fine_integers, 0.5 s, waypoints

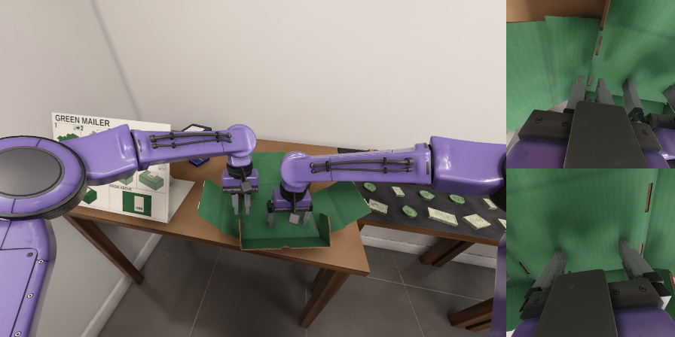R 467 -125 15, 1 0 -100, 0 -100 0, 94. L 489 12 55, -20 0 -98, -1 -100 0, 22. Base. Camera 134 -4 496, 78 -4 -63, -5 -100 0
46748,-12453,1485,31415,-44,125,9362,48933,1166,5481,31256,-191,-3092,2241,0,0,0

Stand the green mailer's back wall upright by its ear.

46751,-12563,671,31401,-88,91,9400,53579,1067,10155,31359,-192,-1925,2941,-2,0,-3
